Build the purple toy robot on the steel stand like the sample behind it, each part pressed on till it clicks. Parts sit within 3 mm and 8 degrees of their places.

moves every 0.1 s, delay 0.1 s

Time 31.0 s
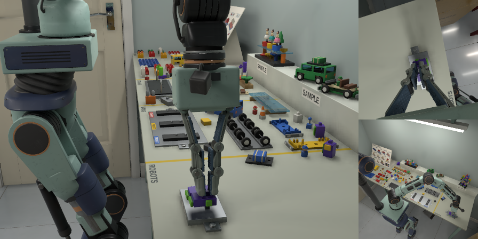C518 R508574394502599486401500486007e485455473

hold
hold
R500501500
R500503500
R500505500
R500505500
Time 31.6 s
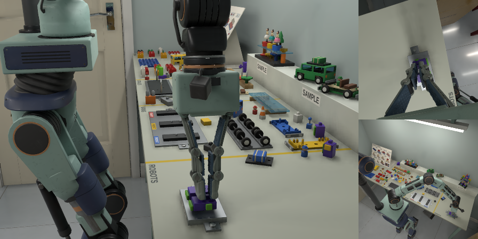C518 R508575394502599486401500486007e485456473

R500506500
R500507500
hold
hold
R500503500
R500501500500500500509
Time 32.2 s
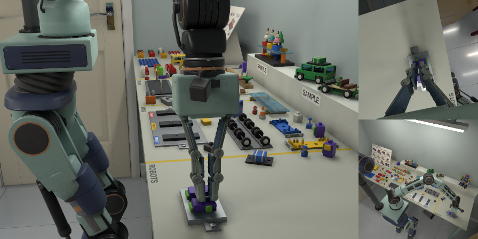C518 R508576394502599486401500486007e485456472

hold
hold
R500501500
R500499500
R500485501
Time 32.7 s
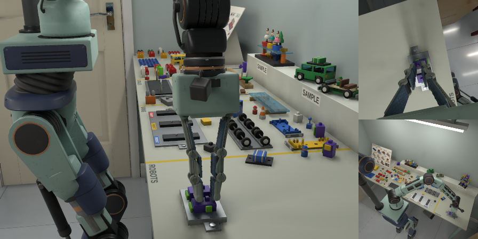C518 R508576394502599486401500486015e485456473

R503469504500499500517
R515462517500496500500
R529466531500491500500
R538478542500484501500
R542489548500478501500
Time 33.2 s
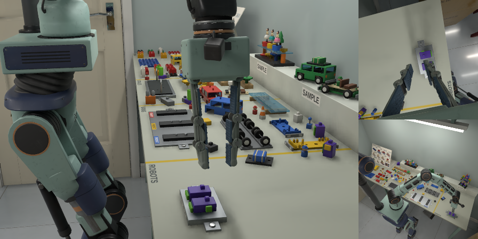C518 R514561402504599486402501479033e485446481

R544495549501476500500
R544496549501475500500
R544496549500475500500
R545496551500474500500
R544496550501474500500
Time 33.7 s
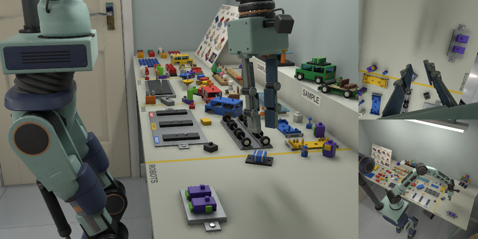C518 R538557429509599488422500438033e487439495

R544496550501474500500
R544496549500475500500
R545496550500475499500e510506517
R543496549501476499500
R544499549501476500500
